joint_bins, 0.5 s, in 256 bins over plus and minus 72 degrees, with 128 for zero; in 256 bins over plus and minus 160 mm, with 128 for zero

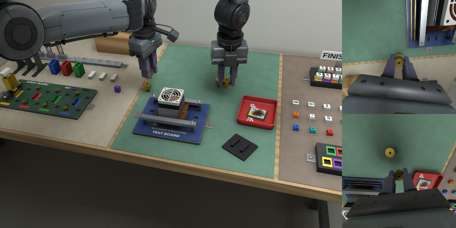R joints 59 18 -115 70 -48 -16 -52, 411 -129 61, 0 0 -100, 25 -97 0, 23. L joints -2 -3 -22 82 20 -80 76, 387 103 80, 0 -1 -100, -96 28 -1, 23. Torso joints 774. Base. Camera -335 -205 608, 70 24 -67, 28 -96 -6

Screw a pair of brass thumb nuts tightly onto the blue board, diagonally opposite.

138 119 109 154 131 120 91 0 105 129 107 149 190 134 192 0 128 128 128 128
